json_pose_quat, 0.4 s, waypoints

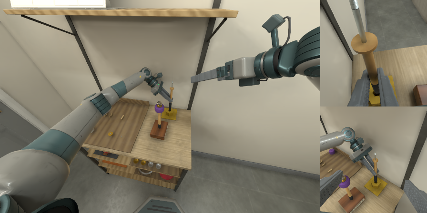R 538 -139 1302, 67 45 -59, 47 -87 -14, 128. L 750 -5 1004, -7 -70 -71, -100 9 0, 16. Base. Camera 139 8 1511, 72 8 -69, 11 -99 0
{"right": {"position": [0.538, -0.139, 1.302], "rotation": [0.171, -0.873, -0.185, -0.418], "gripper": 0.128}, "left": {"position": [0.750, -0.005, 1.004], "rotation": [0.284, 0.624, -0.681, 0.257], "gripper": 0.016}, "base": [0.000, 0.000, 0.000]}

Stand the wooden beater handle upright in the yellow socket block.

{"right": {"rotation": [0.171, -0.872, -0.185, -0.419]}, "left": {"position": [0.751, -0.003, 1.001], "rotation": [0.284, 0.624, -0.681, 0.256], "gripper": 0.000}, "base": [0.000, 0.001, 0.000]}
